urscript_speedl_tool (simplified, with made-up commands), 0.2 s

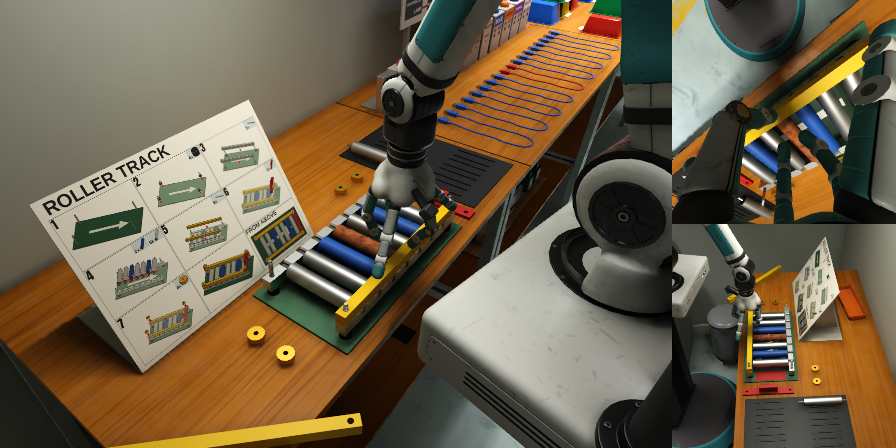R 103 546 649, 0 100 -1, -77 0 64, 38, tips 0 -27 146, 113 -36 129, 16 22 147, -16 22 147, -112 -37 130. Base. Camera 662, -1 63 78, 100 1 0

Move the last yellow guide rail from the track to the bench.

speedl(in_tool([-0.075, 0.002, 0.039, 0.00, 0.00, -0.13]), a=5)
rq_move(194)
set_thumb([0.000, 0.000, 0.000])
set_index([0.000, 0.000, 0.000])
set_middle([0.000, 0.000, 0.000])
set_ring([0.000, 0.000, 0.000])
set_little([0.000, 0.000, 0.000])
set_base([0.000, 0.000, 0.00])
